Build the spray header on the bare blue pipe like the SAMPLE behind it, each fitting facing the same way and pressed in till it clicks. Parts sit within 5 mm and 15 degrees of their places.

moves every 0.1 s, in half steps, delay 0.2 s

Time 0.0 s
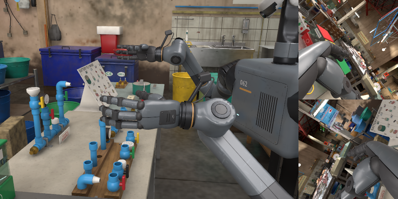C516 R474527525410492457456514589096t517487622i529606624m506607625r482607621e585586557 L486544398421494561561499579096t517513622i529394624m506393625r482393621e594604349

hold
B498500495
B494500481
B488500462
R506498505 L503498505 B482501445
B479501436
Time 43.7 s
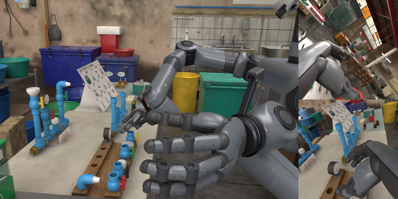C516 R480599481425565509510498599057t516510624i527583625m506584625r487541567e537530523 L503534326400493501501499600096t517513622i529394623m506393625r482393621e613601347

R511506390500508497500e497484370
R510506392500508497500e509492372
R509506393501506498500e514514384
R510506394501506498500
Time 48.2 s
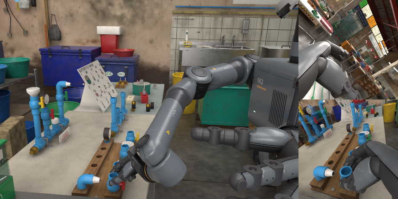C516 R477612419426566509507495600026t517526624i525567625m506571625r487541566e539547462 L519534311401493488488499599096t517513622i529394623m506393625r482393621e626600345

R499438502t504526490i499484495r500500497
R496432510t504526491i499483495m500486496r500500497e485462529
R488432538m500486495e475454550
R479434567r500500497
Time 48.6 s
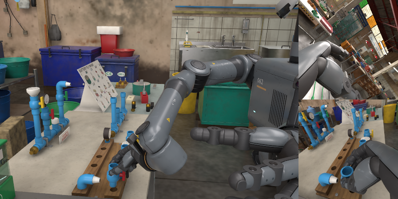C516 R477600420426566508507495600023t516529623i525566625m506570624r487541563e537539466 L519534311401493488488499599096t517513622i529394623m506393625r482393621e626600345

R474438587e478426579
R475444595r500500497e491414577
R479448599498502499500e498420578
R484454600e501436586
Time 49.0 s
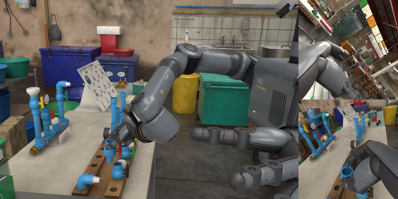C516 R471587437426566508507495600023t516528623i525566625m506570625r487541560e532524482 L519534311401493489489499599096t517513622i529394623m506393625r482393621e626600345

R485460604498502499500t505526491r500501498
R488466607
R493472608500502500500
R497476609r500502499
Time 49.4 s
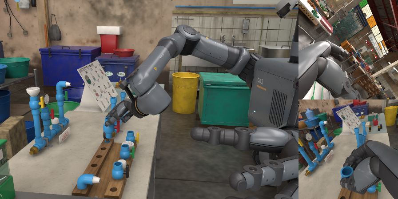C516 R468578459426567508507497600023t516528623i525566625m506570625r487541557e533512502 L519534311401493489489499599096t517513622i529394623m506393625r482393621e626600345

R501482610500502500500
R503490612
R507496613497502500500
R511500611m500490496
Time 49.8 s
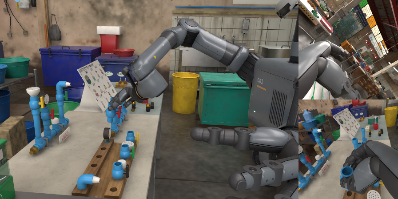C516 R468574483426567508508497600022t517528623i525566625m506568624r486543556e539507522 L519534311401493489489499599096t517513622i529394623m506393625r482393621e626600345

R514506611500502500500
R515510610500502500500
R518512609
R520514611500502500500
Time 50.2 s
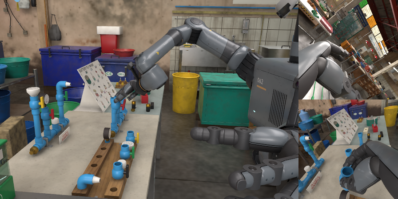C516 R470575508426567507509499600022t517528623i525566625m506568624r486543556e549507541 L519534311401493489489499599096t517513622i529394623m506393625r482393621e626600345

R520516611
R520516608498502499500
R520516608
R519514602500502500500
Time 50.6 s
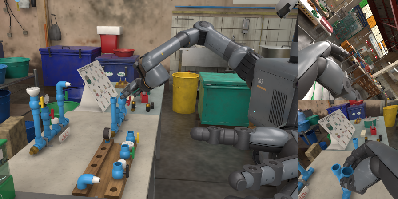C516 R474578532426567508510499600022t517528623i525566625m506568624r486543556e564511557 L519534311401493489489499599096t517513622i529394623m506393625r482393621e626600345

R517512584
R511508560
R505504531
hold
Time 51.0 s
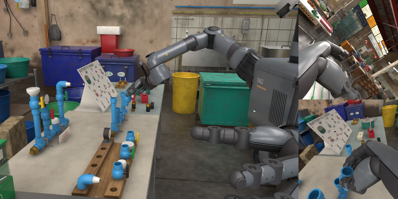C516 R478581550426567508510500599022t517528623i525566625m506568624r486543556e577516566 L519534311401493489489499599096t517513622i529394623m506393625r482393621e626600345

R500500500
hold
hold
hold
R489498501499500492500
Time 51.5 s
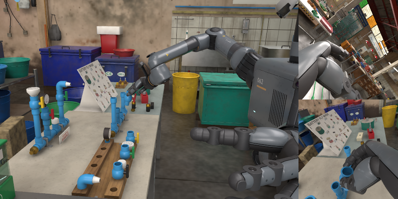C516 R478581551426567508511500599022t517528623i525566625m506568624r486543556e578516566 L519534311401493488488499599096t517513622i529394623m506393625r482393621e626600345

R477498501500500484500i499482494m500490497
R466498502500500479500
R461500505500500476500
R458498506501498474500
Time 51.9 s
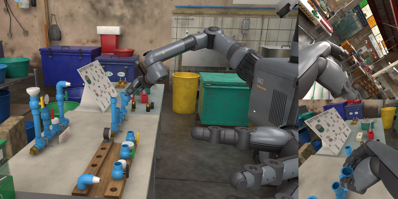C516 R474582552433574508510498599022t517528623i525566625m506567624r486543556e573515564 L519534311401493488488499599096t517513622i529394623m506393625r482393621e626600345

R461498505501498474500e455486469
R461498505500500473500
R461498505501500474500
R468508503500498479500
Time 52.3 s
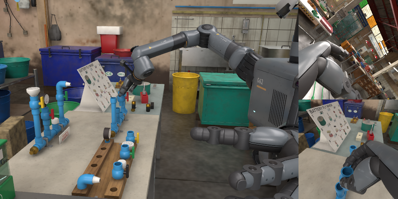C516 R465582553449586508509496599022t517528623i525566625m506567624r486543556e563512557 L519534311401493488488499599096t517513622i529394623m506393625r482393621e626600345

R479516503499498486500
R490518502501500493500
R494516500
R493510502
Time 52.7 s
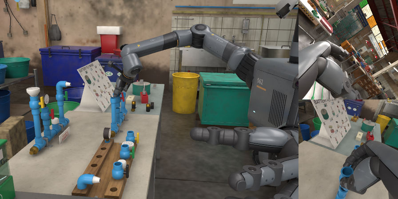C516 R461585553460591508508495600022t517528623i525566625m506567624r486543556e557513553 L519534311401493488488499599096t517513622i529394623m506393625r482393621e626600345

R490504502500500503500
R500504500502500513500
R514504496504500522500
R521508494505500528500
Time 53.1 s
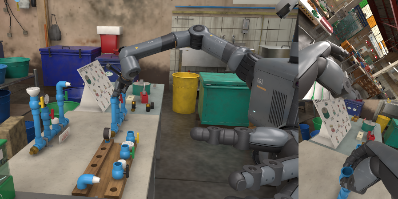C516 R459587554456590509508494599022t517528623i525566625m506567624r486543556e556514552 L519534311401493488488499599096t517513622i529394623m506393625r482393621e626600345

R518512495506500527500
R511510496504500517500
hold
hold
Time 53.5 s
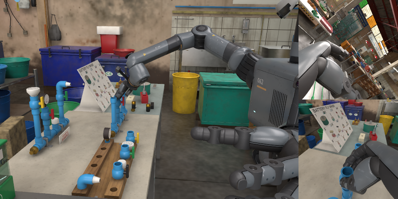C516 R463588553442580512510492599022t517528623i525566625m506567624r486543556e560514556 L519534311401493488488499599096t517513622i529394623m506393625r482393621e626600345

hold
R500510500t506538482i498475490m500484493r500499501
R500522500t507546475i498471487m500480490
R498526499t508547474i497469486m500478490
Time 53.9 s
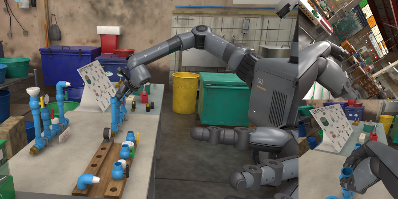C516 R463589553441580512510492599022t517529623i525566625m506567624r486543556e559514555 L519534311401493488488499599096t517513622i529394623m506393625r482393621e626600345

R500528497
R500538500m500477490
R497546500t507547473i498471488m500476489r500501499
R499548502
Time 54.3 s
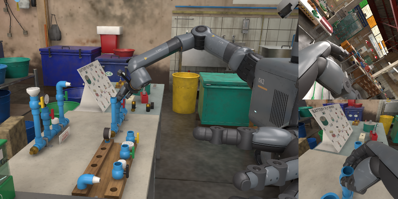C516 R463591553440579513510491599021t517530623i525566625m506568623r486542557e558515555 L520534311401493489489499599096t517513622i529394623m506393625r482393621e626600345

hold
hold
R499530502
R499516502
R499502502
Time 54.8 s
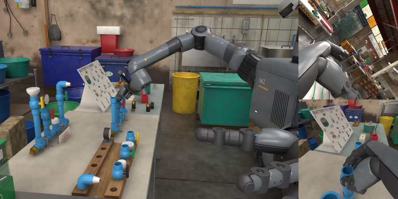C516 R463591552440579514510490599021t517531623i525567625m506569623r486543556e558515555 L520534310401493488488499599096t517513622i529394623m506393625r482393621e626601345

R502492501
R500490500
R502492501 L500498500
hold
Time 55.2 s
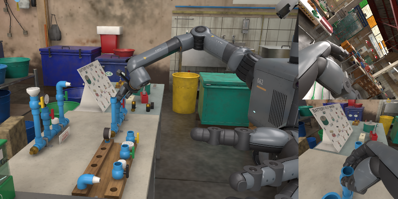C516 R463590553442581513510491599021t515530623i525567625m506568624r486543556e559515555 L519534311401494488488499599096t517513622i529394623m506393625r482393621e626601345

hold
Rt507538482i498477492m500481492
Rt502514496i499492498m500493498
Rt500499500i500501500m500501500
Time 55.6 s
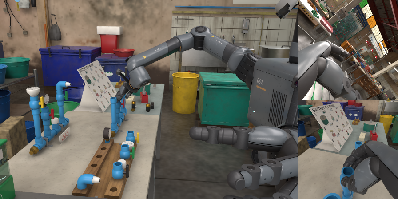C516 R462590553442581512510492599021t514530623i525566625m506568624r486543556e559515555 L519534311401494488488499599096t517513622i529394623m506393625r482393621e625600345

Rt500499500i500501500
Rt501499500i500502500m500503500
Rt501499500i500502500m500503500
Rt501495499i501505499m500506500r500499502
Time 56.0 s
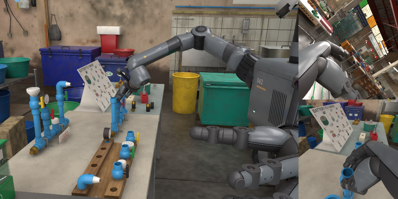C516 R463589553441580512510492599026t514527623i525568626m506570624r486543556e560515556 L519534311401493488488499599096t517513622i529394623m506393625r482393621e625600345

R500502500t502488500i501509499m500511500r500498506
Rt502483500i501513499m500515500r500497506 L503500500
Rt501487501i501511500r500498507
R501500498t500493500m500505500r500499505
